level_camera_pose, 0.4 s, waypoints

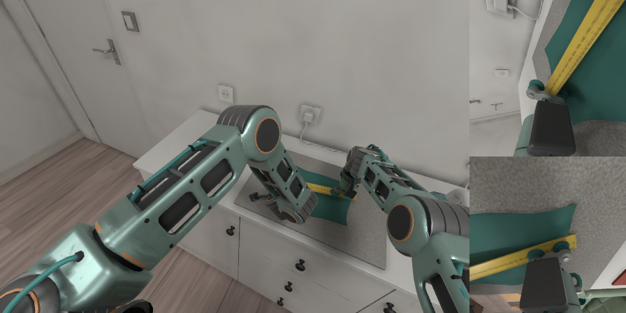R 386 639 472, 1 100 2, 98 -1 -21, 40. L 165 600 522, 17 43 88, -1 90 -44, 40. Camera 648, 0 68 73, 100 0 0
R596660368501600502598499479040 L541650381517543588499590456040

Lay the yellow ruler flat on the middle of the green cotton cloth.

R597663367500600501597500478040 L536650380517544588498590456040
